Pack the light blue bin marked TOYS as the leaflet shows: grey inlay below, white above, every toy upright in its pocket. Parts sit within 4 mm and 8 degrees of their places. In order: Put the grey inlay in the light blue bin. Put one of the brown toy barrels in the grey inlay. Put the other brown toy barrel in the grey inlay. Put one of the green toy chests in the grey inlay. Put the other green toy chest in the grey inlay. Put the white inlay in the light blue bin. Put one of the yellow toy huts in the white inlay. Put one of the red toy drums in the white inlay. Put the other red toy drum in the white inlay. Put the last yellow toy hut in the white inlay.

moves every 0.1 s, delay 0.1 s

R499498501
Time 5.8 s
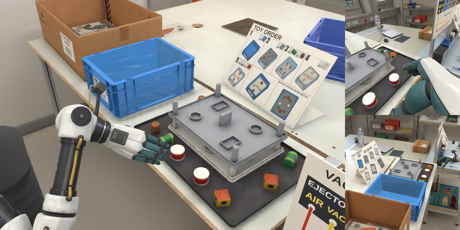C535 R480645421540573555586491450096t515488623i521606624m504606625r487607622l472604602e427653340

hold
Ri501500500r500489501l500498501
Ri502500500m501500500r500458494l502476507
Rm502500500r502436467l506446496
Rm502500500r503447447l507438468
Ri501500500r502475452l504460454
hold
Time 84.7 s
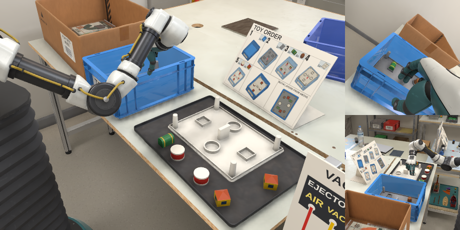C535 R472634512482598508438483576040t515520624i524575625m506575625r490540565l479539559e445622442

R520516450500499497500
R519519450500500496500
R518522452499501495500
R518525454498502495500
R517529458497502494500
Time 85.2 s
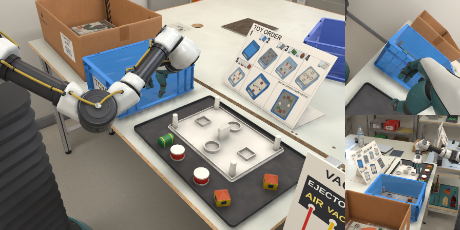C535 R482644487488599508436487576044t515517624i524577625m506576625r490540566l478539559e448615417

R516533461496503493500
R515536468495503493500
R513537474495503494500
R508535483496502496500
R504530490497502497500
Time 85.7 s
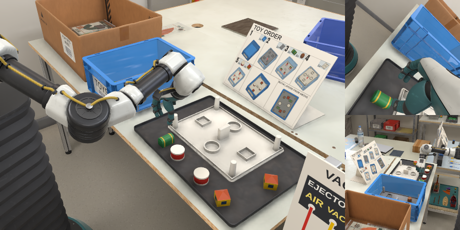C535 R490663470499600501439499579044t515517624i524577625m506577625r490540566l478539559e446611403

R501522496
R499516499
R498508500
hold
hold
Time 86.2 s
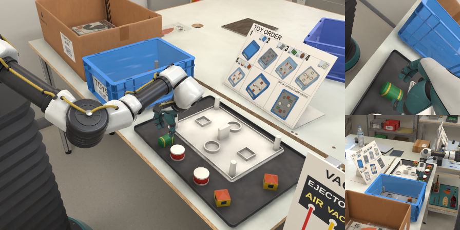C535 R491671469500600499440500580044t515517624i524577625m506577625r490540566l478539559e444615404

hold
R499498501
R499499501
R499504501500499500500
R498509500
R498514500
R499515500
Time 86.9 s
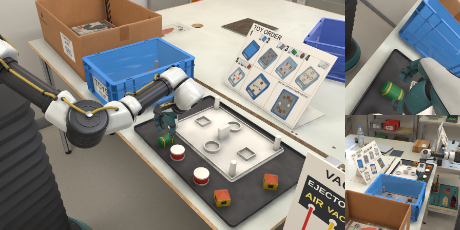C535 R491673469500600500439500579044t515517624i524577625m506577625r490540566l478539559e443618406

R499514500
R499510501
R498505501
hold
hold
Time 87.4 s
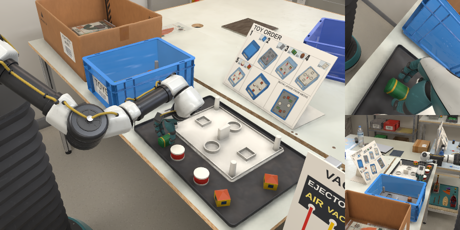C535 R491679469500600499439500580044t515517624i524577625m506577625r490540566l478539559e442621409

Rt500505500i500495500m500496500
hold
Rm500496500
Rt500504500i500495500m500496500
Ri500495500m500496500
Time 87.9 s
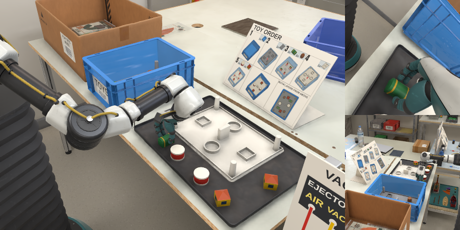C535 R491679469500600499439500580034t515522624i524571625m506572625r490540566l478539559e442621409

Rt500503500m500496500
Rt500503500i500495500m500496500
Rt500504500i500495500m500496500
Rt500499500i499500500m500496500
Rt500501500i500499500m499500500
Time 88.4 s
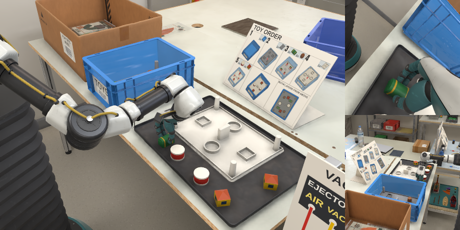C535 R491679469500600499439500580027t515524625i524566626m506567625r490540566l478539559e442621409

R499499500t500506499i499497499m500499499r500500499l501500499
Rt501512498i500494499m500497499r500500497l501500497
R499498500t501514497i499493498m500495498
R499494500r500500497
R499489500t501513497i499492498m500494498r500500497l500500498
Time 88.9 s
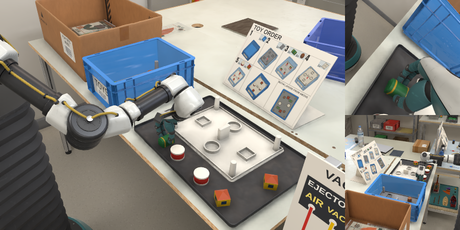C535 R491679469500600499439500580025t515526624i524566625m506566625r490540563l479540557e442620408

R499481500l500500498
R499474501r500500497l500501498
R499467507501502500500r500500497l501501498
R500465514501505501500
R501468518501507502500r500501497l500501498
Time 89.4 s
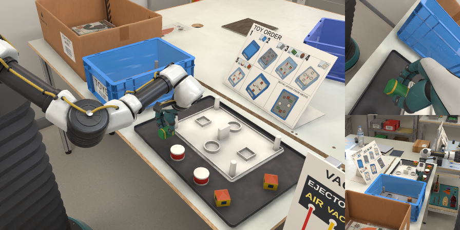C535 R491668470500600500441500580025t515525624i524565625m507566625r490540559l479540554e444616405

R501474519501507502500
R501482516501506501500
R500487512501505501500r500501499l500501498
R499492507
hold
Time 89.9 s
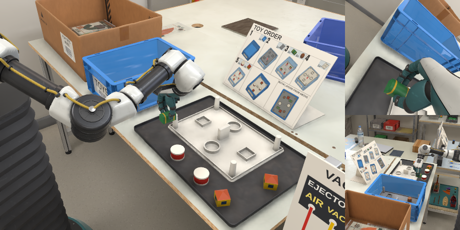C535 R492659478498600502449497586025t515525624i524565625m507566625r490541557l478542551e446614408

Rr499501499
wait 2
R499494506501502500500
R500490513501505501500
R501484522502508501500
R501480529502511502500
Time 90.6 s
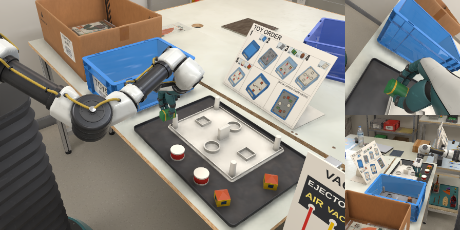C535 R492657481497600503453496588025t515525624i524565625m507566625r490542556l478542551e447615411

R501474539503515503500
R502470546503519503500
R501468551502521503500
R500468553501521502500t502514497r500501500
R497470553500520501500
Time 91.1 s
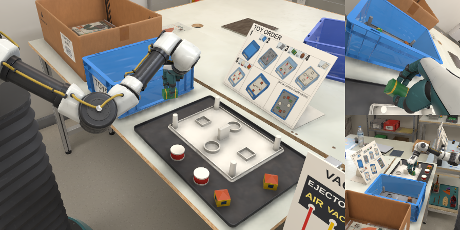C535 R494644502493599508480491598025t515525624i524565625m507566625r490542556l478542550e447621427

R496471554500520501500
R494475552499521501500
R492478552498521501500
R489483551497521500500
R487486551497521500500
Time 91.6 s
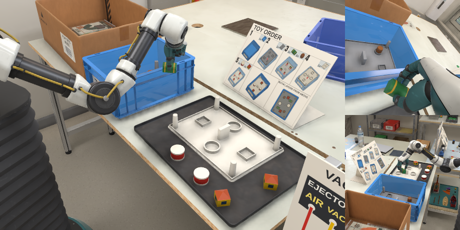C535 R493633525494599509511492599025t515526625i524565625m507566625r490543556l478542550e442624451

R485492550496521500500
R485498547496520500500
R485507543495520500500
R487516539495520499500
R488528533495520499500
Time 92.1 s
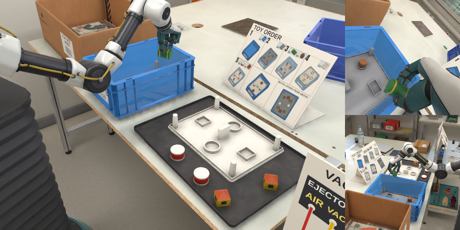C535 R488632551494600504547499588025t515526625i524565625m507566625r490543556l478542550e426621483

R491538527496520498500
R493548521496520498500
R495554516497520498500
R499556508498518498500
R502553501499515498500
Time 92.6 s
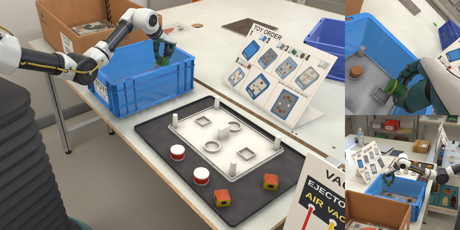C535 R485652563496600500574503567025t515526625i524565626m507566625r490543556l478542550e415623490

R504547496499511498500
R503538495500507499500
R501527496
R499518498
R498509499
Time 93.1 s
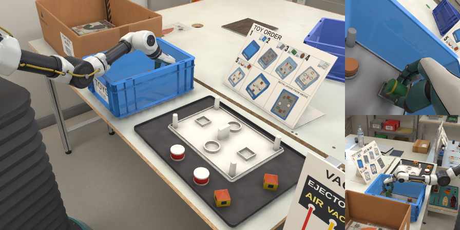C535 R487671562497600500582502557025t515526625i524565626m507566625r490543556l478542550e413625489

hold
hold
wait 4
R499497500
hold
hold
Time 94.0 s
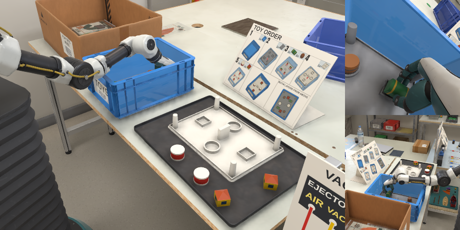C535 R487673562498600500582502557025t515526625i524565626m507566625r490543556l478542550e413626489

R499498499
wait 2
R499499499500500501500
R499500499500499502500
R499501499
R499502499
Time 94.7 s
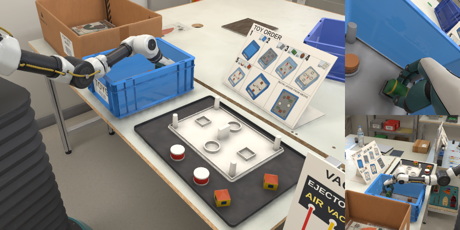C535 R487673562496600500582504557025t515526625i524565626m507566625r490543556l478542550e414625489

R499504499
R499506499
R499508499
R499507500
R498505499t502514496m499496499
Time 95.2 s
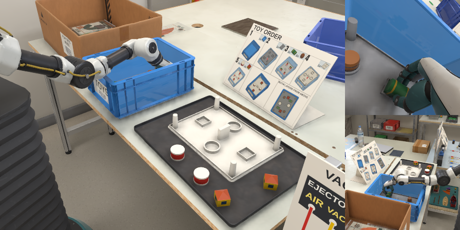C535 R487678562496600500582504557025t515526625i524565626m507566625r490543556l478542550e414625489

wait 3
Rt501507499i499496499m500498500
Rt500500501i500499500m501500500
Rt500498500i500502500m500502500
Rt500496500i500504500m500504500
Rt500493499i500510500m500508500r500499502l500499501
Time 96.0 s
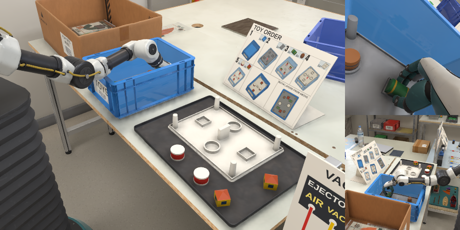C535 R487678562496600500582504557029t515524625i524567626m506567625r490543556l478542550e414625489

R499498500m500507500r500500504l501497503
Rt500497500i500505500r500499504l500498504
Rr500498506l501498506
R499494499t500501500r500498505
R499488499r500499504l501500504
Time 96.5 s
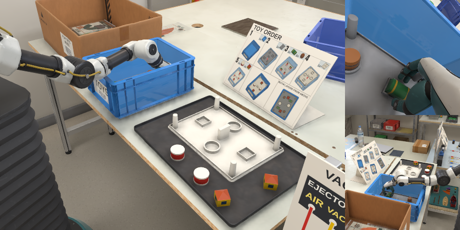C535 R487678562496600500582504557042t515518624i524575626m506575625r490541562l478539556e414625489

R498479500l500500502
R497469502r500500502l500500502
R495459504500502500500
R493449506501505500500
R496444502501508500500
